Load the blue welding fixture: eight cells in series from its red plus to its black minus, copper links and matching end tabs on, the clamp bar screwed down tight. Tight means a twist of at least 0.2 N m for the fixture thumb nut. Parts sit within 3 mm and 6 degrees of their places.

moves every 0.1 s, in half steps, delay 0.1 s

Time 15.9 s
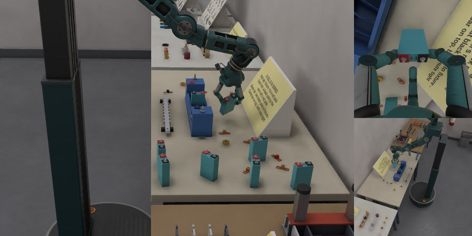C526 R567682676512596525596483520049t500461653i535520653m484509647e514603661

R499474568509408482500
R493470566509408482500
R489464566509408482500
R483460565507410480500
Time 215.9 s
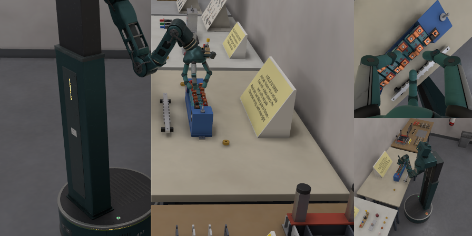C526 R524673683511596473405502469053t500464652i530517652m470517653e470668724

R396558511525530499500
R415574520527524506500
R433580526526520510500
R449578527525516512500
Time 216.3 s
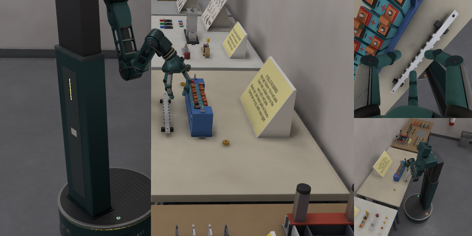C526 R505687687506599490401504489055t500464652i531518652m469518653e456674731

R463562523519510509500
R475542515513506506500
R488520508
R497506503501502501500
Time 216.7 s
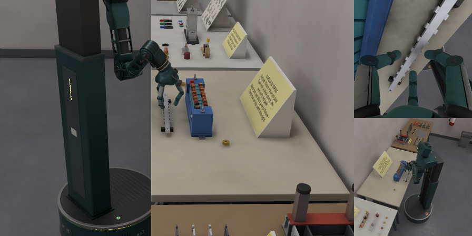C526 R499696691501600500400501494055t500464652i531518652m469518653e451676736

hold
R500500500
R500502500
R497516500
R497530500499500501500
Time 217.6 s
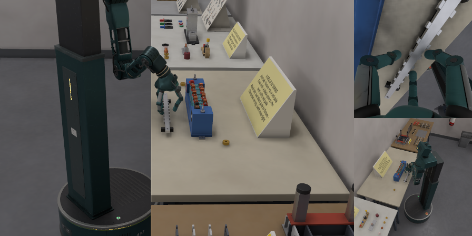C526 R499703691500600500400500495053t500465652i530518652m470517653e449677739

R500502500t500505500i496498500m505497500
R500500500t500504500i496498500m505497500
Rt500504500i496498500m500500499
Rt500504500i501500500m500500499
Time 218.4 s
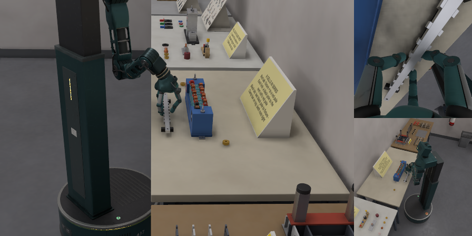C526 R499704691500600499400500495041t500476652i527516652m473516652e449677740

Rt500504500m500500501
Rt500504500m500500501
Rt500504500m500500499
Rt500504500
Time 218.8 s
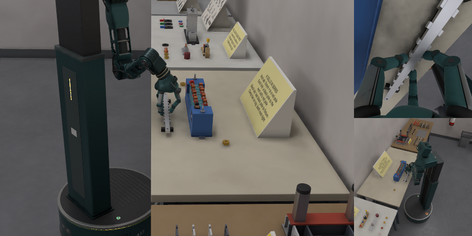C526 R499704691500600499400500495038t500481652i527516652m473516653e449677740

Rt500504500
Rt500502499i496498499m505497499
R500498500t500507496i490494496m512493496
R500484500i489494496
R503466500t500509496i489493496m512493496
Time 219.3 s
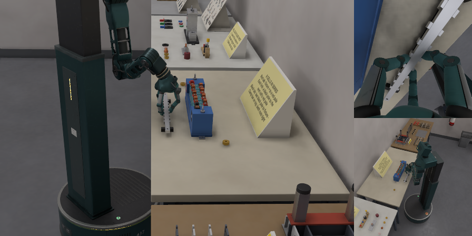C526 R499704691500600500400500495034t500483652i526515652m475515652e449677739

R517442499500500497500t500510495i487492495m514492494
R535422500498500496500t500511495i485491494m516490493
R554406500495500493500t500513494i483490493m518489492
R567400501495500490500t500514493i481488491m520488490
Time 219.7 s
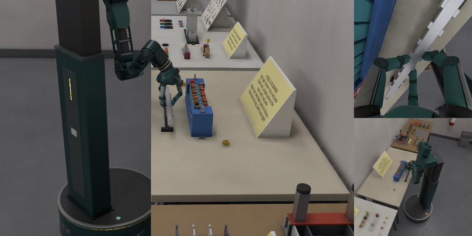C526 R504691691502600498400502495033t500484651i525515652m475514652e456674731

R578406503498502490500i480488491m521487490
R588420504
R594444507503500503500i480488491
R591470507505500510500
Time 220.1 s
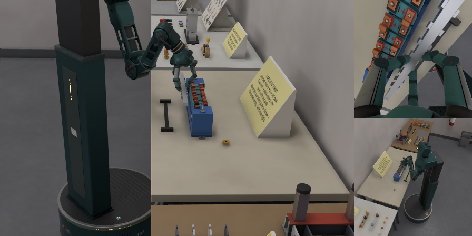C526 R521673692507600497400506496032t500484651i525515652m475514652e472666722

R564494507505500512500
R531512504503498508500
R509512502500498503500
hold
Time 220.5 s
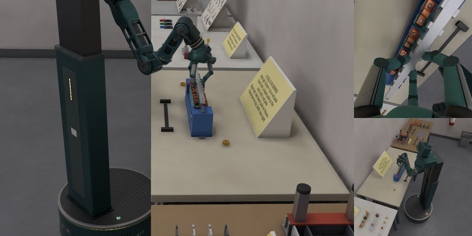C526 R533672693499600500400499495032t500484651i525515652m475514652e480662721

Ri481487491m521487490
Ri481487491m521487490
R500500500i481487491m521487490
R500504500501500499500i481487491m521487490
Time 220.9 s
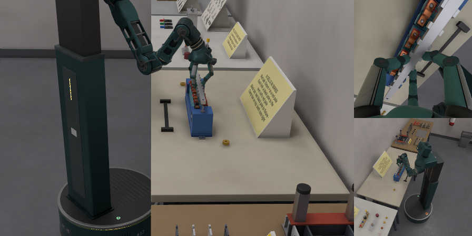C526 R532673693499600500400499495032t500484651i525515652m475514652e480662721

R500508500i481487491m521487490
R499508501500500497500i481487491m521487490
R499508501i481487491m521487490
R500506500i481487491m521486490
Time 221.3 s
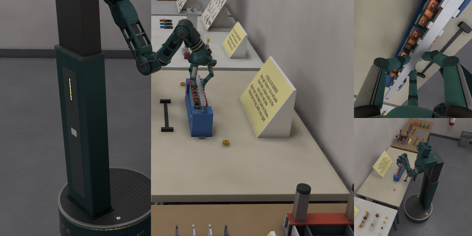C526 R533674693501600500400501495032t500484651i525515652m475514652e478664722

R500506500i481487491m521486490
R500506500i481487490m520486489
R499506501i481487490m520486489
Ri481486490m520486489
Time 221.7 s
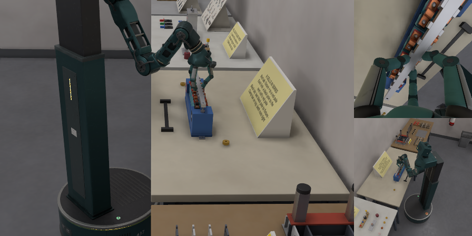C526 R533676693501600500400501495032t500484651i525515652m475514652e477664722

Ri481486490m520486489
Ri481486490m520486489
Ri481486490m520486489
R500500500i481486490m520486489
R500508500i481486490m520486489
R500518500501502499500i481486490m520486489
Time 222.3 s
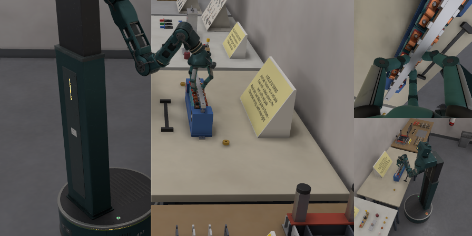C526 R533677693501600500400501495032t500484651i525515652m475514652e477665723

R500518500i481486490m520486489
R497514500i482486490m520486489
Ri482486490m520486489
Ri482486490m520486489
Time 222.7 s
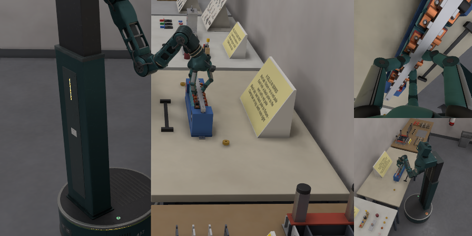C526 R532681693501600500400501495032t500484651i525515651m475514652e475666724

R500498500i482485490m520486489
Ri482485491m520485489
R500500500t500510495i486489493m515489492
Rt500503498i495496498m505496498
R500502500t500499500i501500500m499500500
Rt500499500
Rt500498500i501501500m499501500
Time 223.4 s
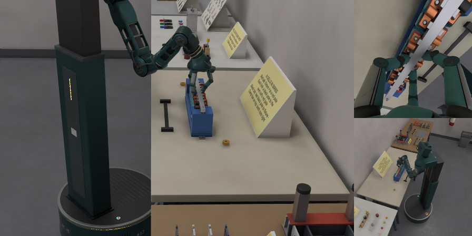C526 R533681693501600500400501495037t500482652i527516652m473516652e475666724

Rt500498500i502501500m499501500
Rt500492500i505503500m495503500
Rt500486500i507504500m493504500
R499494501i505503500
R499480501t500492500i501501500m498501500
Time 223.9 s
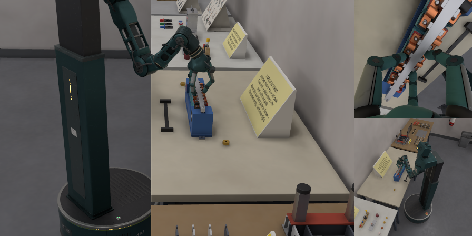C526 R532681693501600500400501496054t500470652i533519652m467519652e475666724

R500468500t500497501i498499501m502499501
R503466500i497498501m504498501
R503468500500498500500i496498500m504498500
R500470500
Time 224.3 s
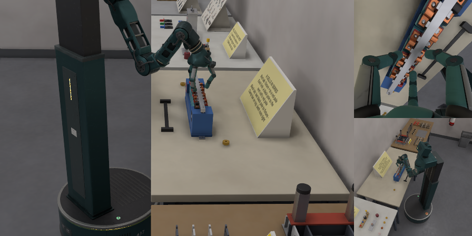C526 R533673693502600500400502495051t500467653i530517652m470517653e478663722

R499470499500500500500
R497482500
R500492500
hold
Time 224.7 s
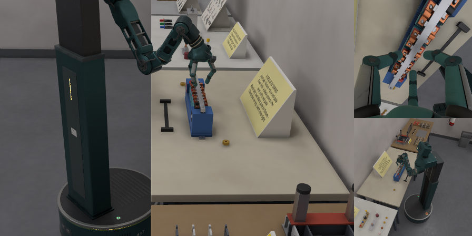C526 R532670693502600500400502495050t500467653i529517652m471517652e480662720

hold
B500500499
B500500495
B500500488
B500500479
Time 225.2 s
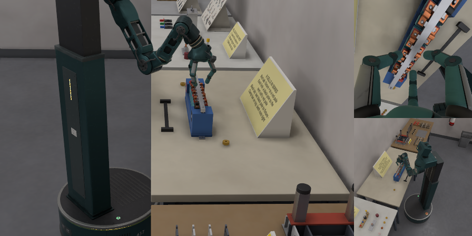C526 R532670692502600500400502496050t500467653i529517652m471517652e480662719

B500500471
R498500499 B500500463
B500500455
R498500499 B500500447
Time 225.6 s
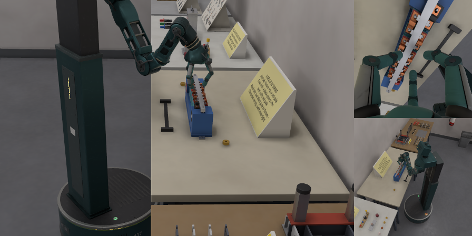C526 R526670681502600500400502507050t500467653i529517652m471517652e477662714

B500500441
B500500435
B500500430
B500500425
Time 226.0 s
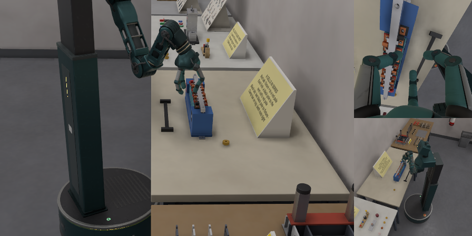C526 R516670666502600500403502523050t500467653i529517652m471517652e472662705

R498500499 B500500421
B500500418
B500500415
B500500415
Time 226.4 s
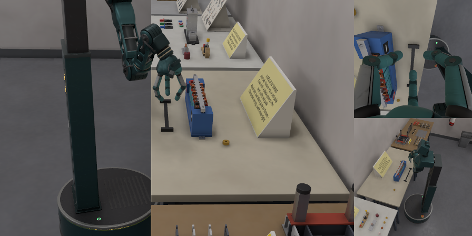C526 R496670647502600500410502545050t500467653i529517652m471517652e462662695

R500500500500502500500 B500500415
B500500415
R500500500500500500500 B500500416
B500500418
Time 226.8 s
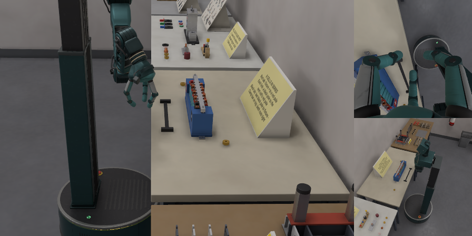C526 R471670632501600499425502566050t500467653i529517652m471517652e450662687

B500500421
B500500425
B500500430
B500500435
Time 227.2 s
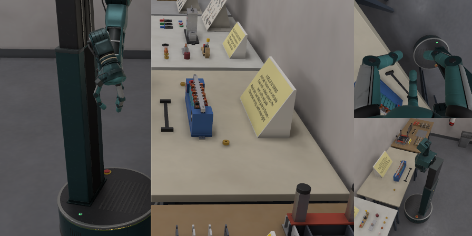C526 R446670625501600499441501581050t500467653i529517652m471517652e438662683

R502498501 B500500442
B500500449
B500500457
B500500464
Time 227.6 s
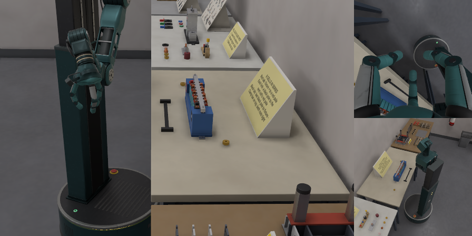C526 R427670623501600499455502590050t500467653i529517652m471517652e430662682

B500500472
B500500480
R502500499 B500500489
hold
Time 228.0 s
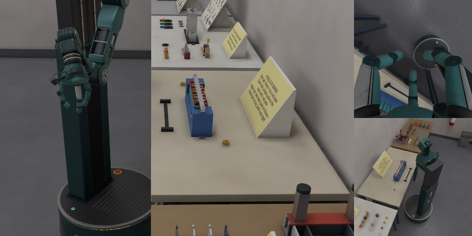C526 R418670623501600499462502593050t500467653i529517652m471517652e426662682

R503500501
hold
hold
hold
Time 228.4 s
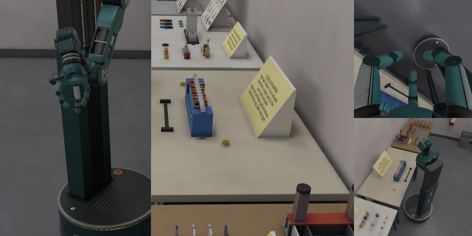C526 R418670623501600499463502593050t500467653i529517652m471517652e426662682

R520504498500496500500t500503500i499499500m502499500
R546508496500492500500t500503499i498499499m503498499
R577514495500488500500t500508497i491495497m510494496
R601516493502484499500t500501500i500500501m501500500
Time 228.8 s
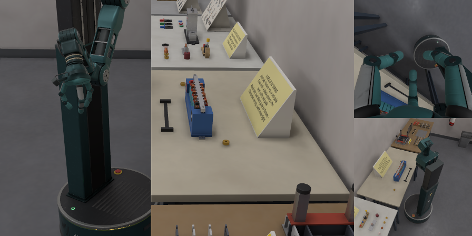C526 R425671623501600499459501591046t500469652i528516652m473516652e431663682

R621520492502480499500t500505499i494496499m506496499
R629522491502478499500t500497502i502501502m497502502
R633522494502478499500t500498501
R633522494502478499500
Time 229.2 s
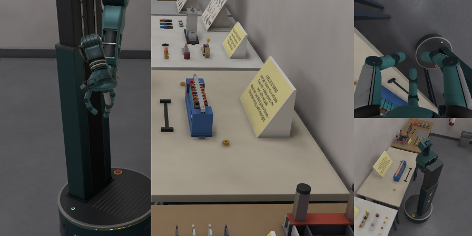C526 R454676621501600501444500583040t500471652i525514652m476514652e443664683

R634522496500478500500
R632520497499480498500
R632520497501482497500
R632520497502482499500
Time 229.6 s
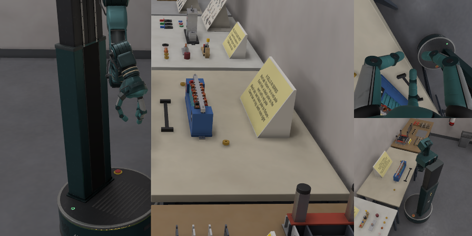C526 R482681620501600502433499574043t500470652i526515653m474515652e456663683

R633520498504484498500
R632520499504486498500
R632520501504486498500
R633522503504488500500
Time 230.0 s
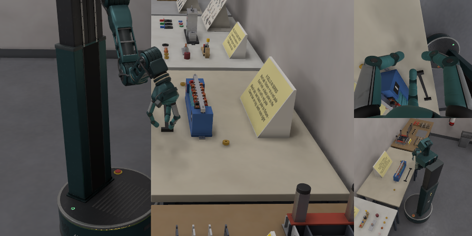C526 R506685620500600505426497567043t500470652i526515653m474515652e469658680

R633524506506490499500
R631524511505490497500
R629528516503490496500
R624534524501488497500
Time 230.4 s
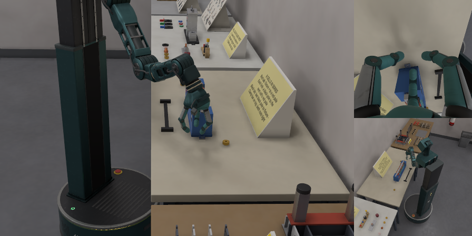C526 R534690622500600510420494560043t500470652i526515653m474515652e484648678

R607540533494484497500
R584544538486480496500
R556540536485480497500
R531528524486484499500
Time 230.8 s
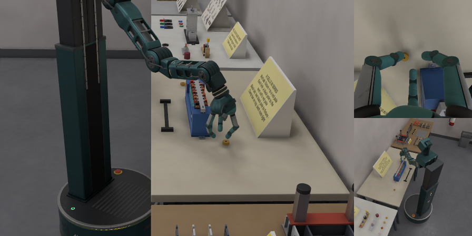C526 R555699629499600505413497550043t500470652i526515653m474515652e493645682

R513514511
hold
hold
hold
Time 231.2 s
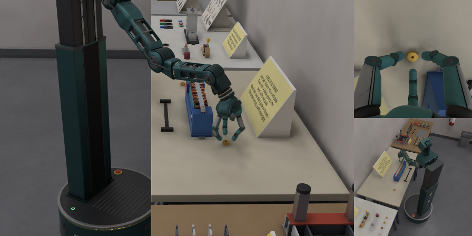C526 R558701632500600500411500546043t500470652i526515653m474515652e493646684

hold
R500514500500498500500
R500528500
R500530500
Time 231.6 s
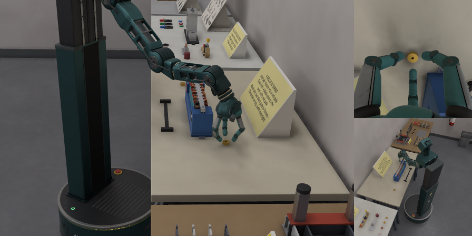C526 R558704632500600500411500545043t500470652i526515653m474515652e493646684

R500522500t500503500i497499500m502499500
R500514500t500505500i496497500m504498500
Rt500505500
R500502500t500505500i495497500m504498500
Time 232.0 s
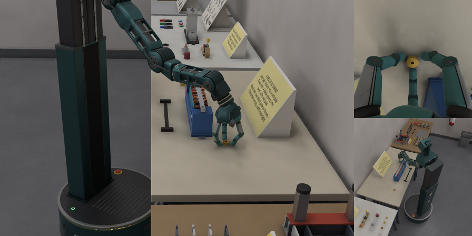C526 R558708632500600500411500545035t500474652i522513653m477513652e493646684

Rt500505500i496497500m504498500
Rt500505500i496497500m504498500
Rt500505500i495497500m504498500
Rt500505500i495497500m504498500
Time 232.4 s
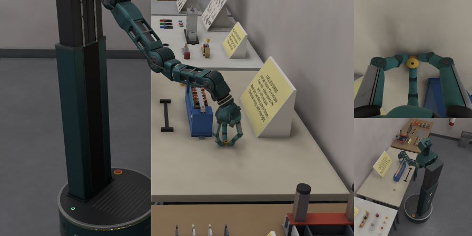C526 R558708632500600500411500545025t500480653i518510653m481511652e493646684

Rt500505500i495497500m504498500
Rt500502499i497499499m502499499
Rt500505497i493496496m506496497
Rt500508495i489494493m510494494
Rt500509495m511493494
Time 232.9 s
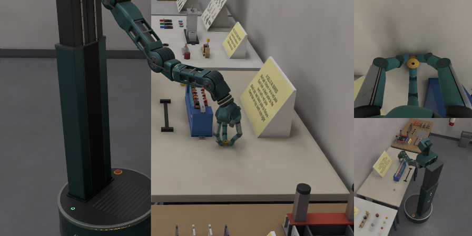C526 R558708632500600500411500545021t500482652i515509652m482510652e493646684

Rt500508496
R500492500t500508497e500494500
R500480500e500480500
R500464500e500466500
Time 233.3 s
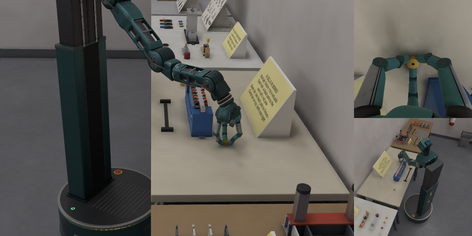C526 R558706632500600500411500545020t500482652i515509652m482510652e493644684

R500454500e500458500
R500444500e498458501
R500448500e500458500
R500456500e500458500
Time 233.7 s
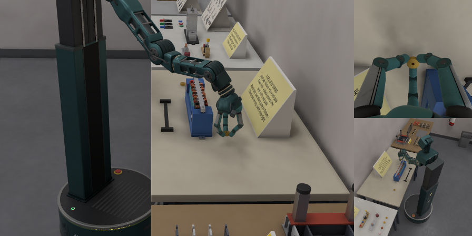C526 R558695632500600500411500545020t500482652i515509652m482510652e493635684

R500460500e500458500
R500458500e500460500
R500460500e500460500
R500462500e500460500
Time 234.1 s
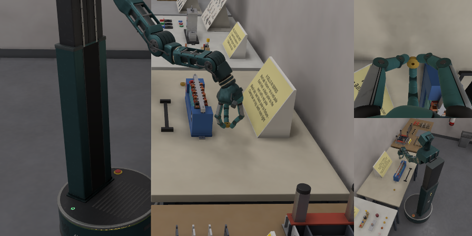C526 R558687632500600500411500545020t500482652i515509652m482510652e493627684

R500462500e500460500
R500460500e498460501
R500460500e498460501
R498460501e498460501
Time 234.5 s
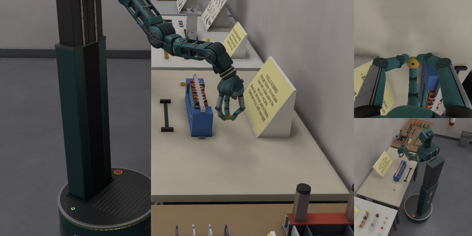C526 R558678632500600500411500545020t500482652i515509652m482510652e493618684

R499464503e500458500
R500472500e500458500
Re500476500
R500496500
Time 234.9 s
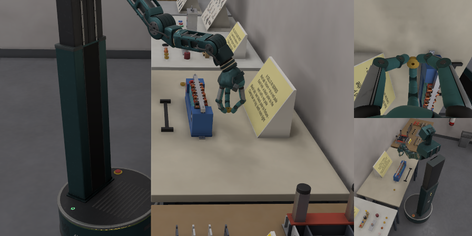C526 R558673632500600500411500545020t500482652i515509652m482510652e493611684

hold
hold
Ri490495496m511493495
hold
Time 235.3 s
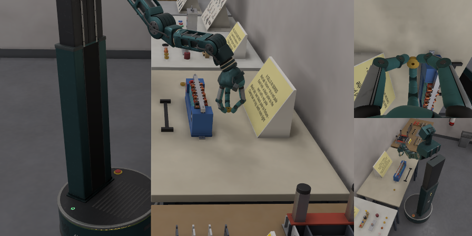C526 R558673632500600500411500545020t500482652i515509652m482510652e493611684

R496486502500494500500
R490474507501486502500
R476474520502464508500
R461482533502440512500i490495495
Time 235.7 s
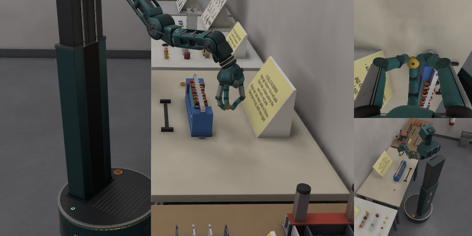C526 R555669634497600500406498534020t500482652i515509652m482510652e492613684

R450490538504420512500
R448496542505408509500
R448498539505404504500i490495495m511493494
R448502539504404500500i490496495m511493494
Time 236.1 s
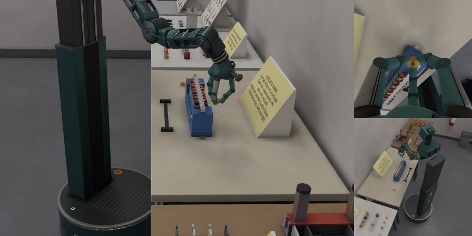C526 R544668643492600497407492464020t500482652i515509652m482510652e487617685

R451506536506410494500i490496495m511493494
R457512534509418491500i490496495
R469518523508440493500i490496495
R483526514505464497500i490496495
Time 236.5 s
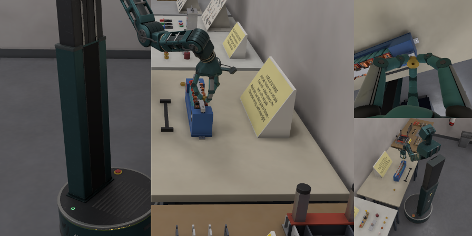C526 R536670648499600498434498425020t500482652i515509652m483510652e482621685

R492522507504484498500i490496495
Ri490496495
Ri490496495
Ri490496495
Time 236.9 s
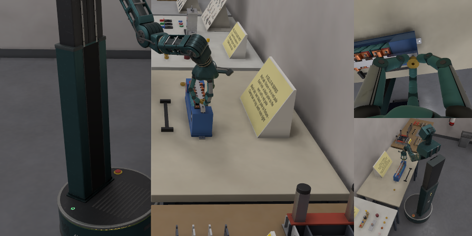C526 R535673649500600499440499420020t500482652i515509652m483510652e482621685

Ri490496495
R500502500i490496496
R503506501i490496496m510493495
R503508501i490496496m510493495
R503508501i489496495m510493495
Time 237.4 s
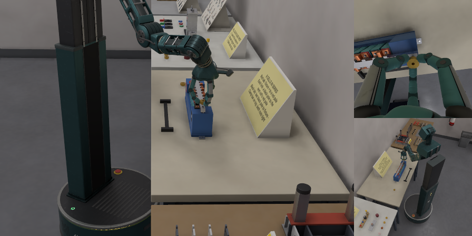C526 R536674649499600500440499420020t500482652i515509652m483510652e482621685

R500510500i489496495m511493495
R500512500i489496495m511493495
R500508500i489496495m511493495
R500502500500502500500i489496495m511493494
